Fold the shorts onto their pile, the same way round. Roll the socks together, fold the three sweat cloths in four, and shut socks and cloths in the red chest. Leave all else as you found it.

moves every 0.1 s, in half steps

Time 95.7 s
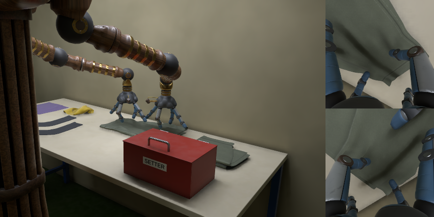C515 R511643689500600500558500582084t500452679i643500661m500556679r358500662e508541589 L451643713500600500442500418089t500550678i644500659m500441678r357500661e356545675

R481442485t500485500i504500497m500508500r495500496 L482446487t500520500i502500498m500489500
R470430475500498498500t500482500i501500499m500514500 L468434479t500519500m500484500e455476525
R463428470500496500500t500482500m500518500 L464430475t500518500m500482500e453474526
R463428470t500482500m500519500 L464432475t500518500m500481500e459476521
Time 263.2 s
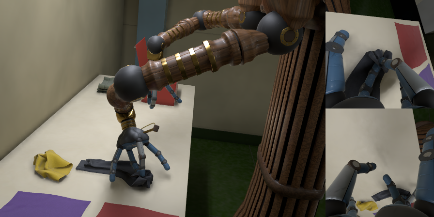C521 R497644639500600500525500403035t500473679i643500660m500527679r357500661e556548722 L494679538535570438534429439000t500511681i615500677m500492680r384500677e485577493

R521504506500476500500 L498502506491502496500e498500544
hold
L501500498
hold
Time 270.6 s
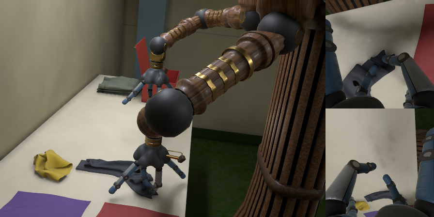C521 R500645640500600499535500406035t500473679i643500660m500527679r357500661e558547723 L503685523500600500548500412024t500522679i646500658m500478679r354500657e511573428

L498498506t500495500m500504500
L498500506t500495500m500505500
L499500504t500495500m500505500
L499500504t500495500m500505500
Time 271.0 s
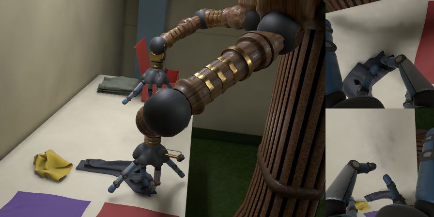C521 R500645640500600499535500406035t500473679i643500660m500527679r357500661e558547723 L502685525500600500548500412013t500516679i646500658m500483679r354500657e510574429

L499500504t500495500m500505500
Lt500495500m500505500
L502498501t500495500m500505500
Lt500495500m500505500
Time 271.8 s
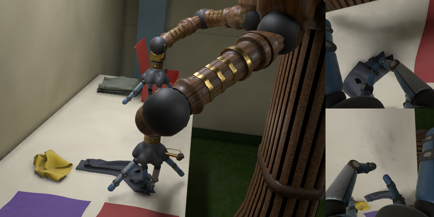C521 R500645640500600499535500406035t500473679i643500660m500527679r357500661e558547723 L502684526499600500548500412000t500511682i646500658m500492683r354500657e509574430

Lt500476485i493500506m500530481r507500506
L501502498499500497500t500470481m500538474r507500506
L499494504490500494500i492500506r508500506e470492529
L494482510480500490500i492500506r508500506
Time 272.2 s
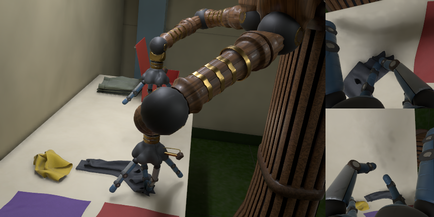C521 R500645640500600499535500406035t500473679i643500660m500527679r357500661e558547723 L502683525502600497548496412000t500510682i639500664m500493682r361500663e507573432

L494474515477500487500i492500506r508500506
L494474515475500486500i492500505r508500505
L494480517475500486500i492500505r508500505
L494488517473500485500i492500505r508500505
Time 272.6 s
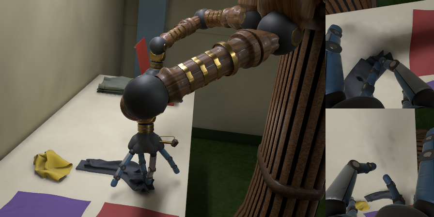C521 R500645640500600499535500406035t500473679i643500660m500527679r357500661e558547723 L500678528512597479547476415000t500511682i629500671m500493682r371500670e496571447

L492490516472500485500i492500505r508500505
L491490518473500485500r508500504
L491492518473500485500i496500502r505500502
L493494519473500485500r503500501e472502590
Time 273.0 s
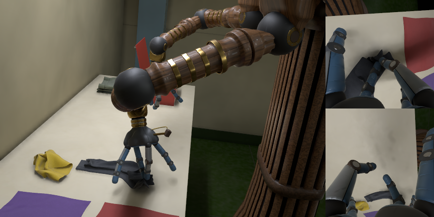C521 R500645640500600500535500406035t500473679i643500660m500527679r357500661e558547723 L498676532523589460543454422000t500511682i621500675m500493682r380500675e488572465

L493498519475502488500r504500502
L491504518476502489500i498500500r504500502
L492506516478500489500
L490506515480500490500i497500501
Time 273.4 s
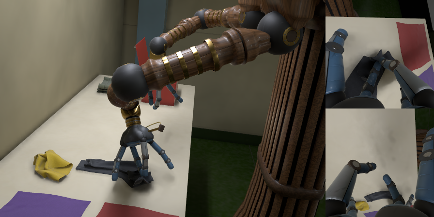C521 R500645640500600499535499406035t500473679i643500660m500527679r357500661e558547723 L496676536531577444537436432000t500511682i619500676m500493682r384500677e484574482

L492508516480500490500i497500501
L494508517480500490500e496506582
L496504509488502493500e495496558
L499500502496502499500
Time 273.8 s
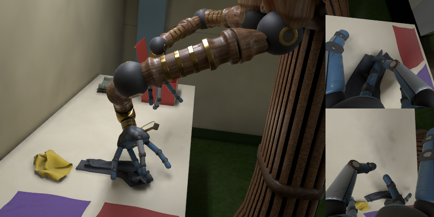C521 R500645640500600499535499406035t500473679i643500660m500527679r357500661e558547723 L494677539536567435532425442000t500511682i616500677m500493682r384500677e484576497

L501498496
L501498496
hold
hold
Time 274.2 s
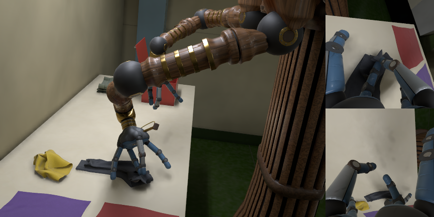C521 R500645640500600499535500406035t500473679i643500660m500527679r357500661e558547723 L494677539536567435532426441000t500511682i616500677m500493682r384500677e484575497

hold
hold
hold
hold
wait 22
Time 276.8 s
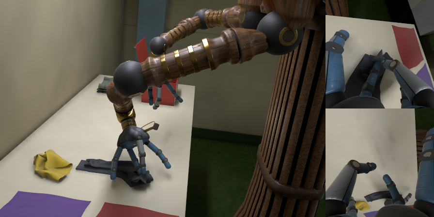C521 R500645640500600499535499406035t500473679i643500660m500527679r357500661e558547723 L494677539536567435532426441000t500511682i616500677m500493682r384500677e484575497

L498500506
L496502511
L497502507
hold
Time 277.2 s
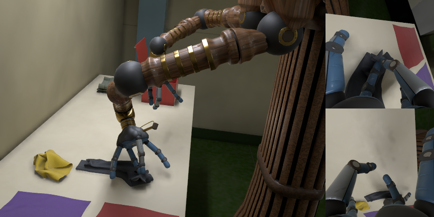C521 R500645640500600499535499406035t500473679i643500660m500527679r357500661e558547723 L494678541536567435532425441000t500511682i616500677m500493682r384500677e484576499

hold
hold
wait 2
L501500498
hold
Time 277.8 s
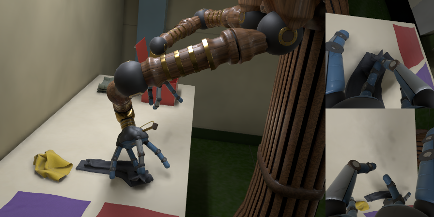C521 R500645640500600499535499406035t500473679i643500660m500527679r357500661e558547723 L493678541536567435532426441000t500511682i616500677m500493682r384500677e484576499

L501498498
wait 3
L500492500
L499486502t500476485i505500498m500530480r496500498
L499484502504500501500t500495494i515500492m500506493r483500491
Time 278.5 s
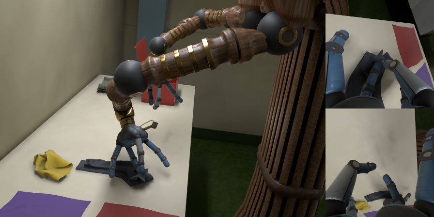C521 R500645640500600499535499406035t500473679i643500660m500527679r357500661e558547723 L493676541536567435532426441000t500511682i616500676m500493682r384500677e483575499

L499484504509500505500t500509496i525500485m500488496r476500485
L491474518519498512500t500513497m500483499r479500486
L487466529525500514500t500517499i515500489m500476500r486500489
L489476517518500509500t500509500i509500493m500486500r490500492
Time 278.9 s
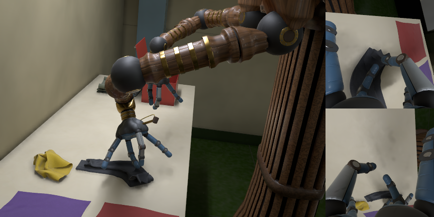C521 R500645640500600499535499406035t500473679i643500660m500527679r357500661e558547723 L491671545530577444537436433024t500523679i640500662m500479680r360500662e482570492

L499492504t500503500i506500495m500496499r494500495e498492495
Lt500499500e498496506
hold
hold
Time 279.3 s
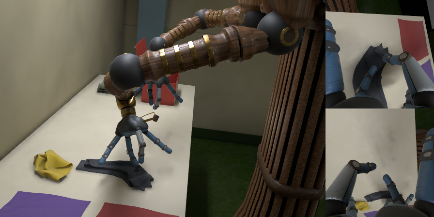C521 R500645640500600499535499406035t500473679i643500660m500527679r357500661e558547723 L490671546530579446538438431031t500525679i644500659m500475679r354500658e481569491

Li503500497
L503496497502500501500t500503500i503500497m500496500
L505488493509498505500t500504500m500495500
L506478490517496511500
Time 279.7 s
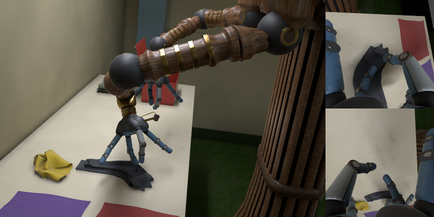C521 R500645640500600499535499406035t500473679i643500660m500527679r357500661e558547723 L490670546529581448539441430035t500528679i644500660m500473678r354500657e481568488

L508474486521494512500t500502500
L510474485522494511500
L509474487522494511500
L510476485521494512500
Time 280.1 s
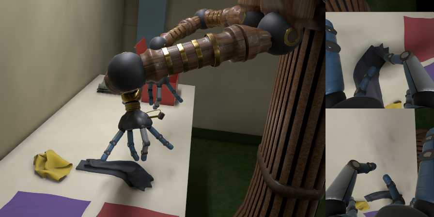C521 R500645640500600499535499406035t500473679i643500660m500527679r357500661e558547723 L492665544522590463547457423039t500529679i643500660m500470679r354500657e483564472

L515490478524494516500
L519504469526494516500e532496407
L521508463528496517500
L523508462528496517500
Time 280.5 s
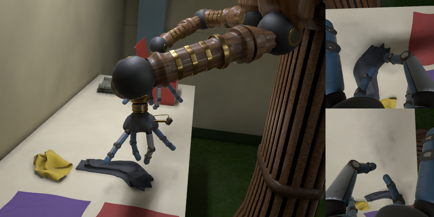C521 R500645640500600499535499406035t500473679i643500660m500527679r357500661e558547723 L495665538511598482554479419040t500529679i643500660m500470679r354500657e490563452

L523510464530494518500
L521510467526494516500
L514504480515496510500
hold
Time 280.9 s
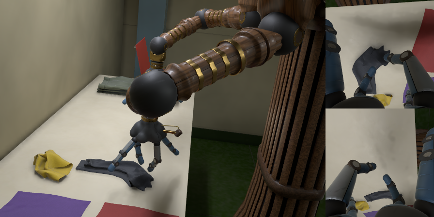C521 R500645640500600499535500406035t500473679i643500660m500527679r357500661e558547723 L498666533500600499559500419040t500529679i643500660m500470679r354500657e502565434

hold
hold
hold
hold
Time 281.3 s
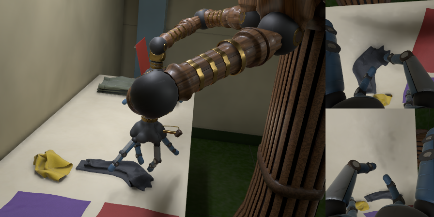C521 R500645640500600499535499406035t500473679i643500660m500527679r357500661e558547723 L498666533500600499559499419040t500529679i643500660m500470679r354500657e502565434

L501522496502504501500t500506500m500494500
L497548497502508501500t500512500m500488500
L494556498500510500500t500512500m500488500e497518514
L494552498500508500500e496516516
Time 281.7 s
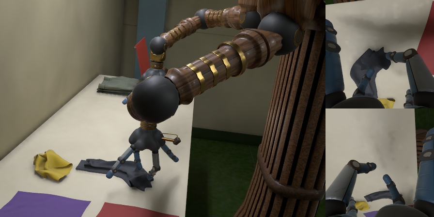C521 R500645640500600499535500406035t500473679i643500660m500527679r357500661e558547723 L497675533500600500555500416059t500540679i643500660m500461679r354500657e502568435

L499540497500504500500
L503528499
L501522498
L501522496
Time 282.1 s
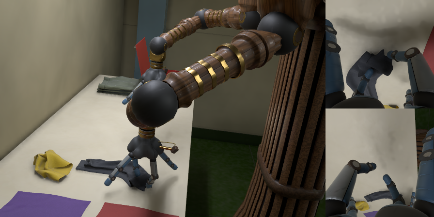C521 R500645640500600499535499406035t500473679i643500660m500527679r357500661e558547723 L497683533500600500553500415065t500542679i643500660m500458679r354500657e503572437

L503514499
hold
Lm500499501
hold
Lt500498500i503500497m500501501
L500500500t500496500m500503501
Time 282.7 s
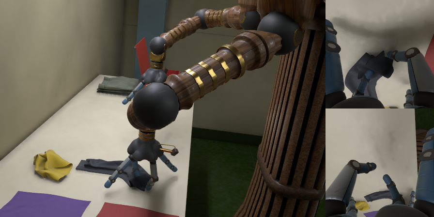C521 R500645640500600499535499406035t500473679i643500660m500527679r357500661e558547723 L497684533500600500553500415064t500542679i643500660m500458678r354500657e503573437

L499500502t500496500
L499502504t500496500i503500497m500504500
L499502504t500496500m500504500
L499502504t500496500m500504500
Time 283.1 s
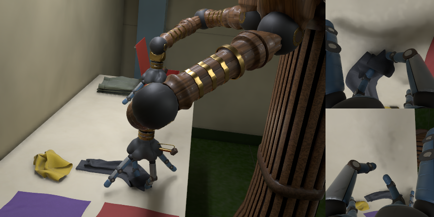C521 R500645640500600499535499406035t500473679i643500660m500527679r357500661e558547723 L496684534500600500553500415054t500537679i642500661m500463678r354500657e503573438

L499500504t500496500m500503501
L499500504t500496500m500503501
L499500504t500496500m500503501
L499500504t500496500m500503501
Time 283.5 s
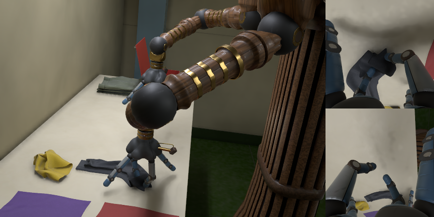C521 R500645640500600499535499406035t500473679i643500660m500527679r357500661e558547723 L495684535500600500553500415044t500532679i642500661m500468678r354500657e502574439

L499502504t500496500m500503501
L498502506t500496500m500503501
L498500506t500496500m500503501
L499500504t500496500m501503501
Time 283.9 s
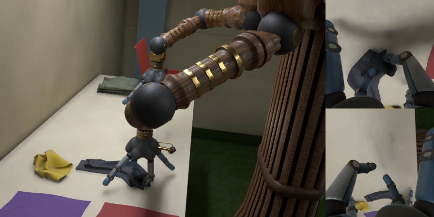C521 R500645640500600499535499406035t500473679i643500660m500527679r357500661e558547723 L494684536500600500553500415033t500527679i642500661m499474678r354500657e501574440

L497500503t500496500m501503501
L497500503t500495500m501503501
L499500504t500495500m500503501
L498500506t500495500m500503501
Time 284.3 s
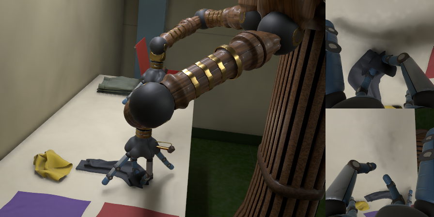C521 R500645640500600499535499406035t500473679i643500660m500527679r357500661e558547723 L494684537500600500553500415022t500522679i642500661m500480678r354500657e501574441

L498500506t500495500m500503501
L499500504t500495500m500503501
L499500504t500495500m500502501
Lt500495500m500503501
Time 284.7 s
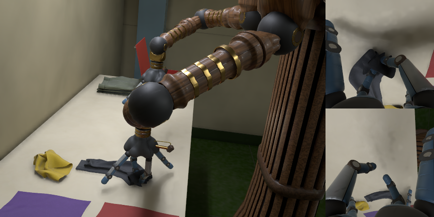C521 R500645640500600499535499406035t500473679i643500660m500527679r357500661e558547723 L493684539500600500553500415011t500516679i642500661m500486678r354500657e500574442

Lt500494500m500503501
Lt500494499m500503501
L503502499t500493499m500504501
Lt500495498m500503499
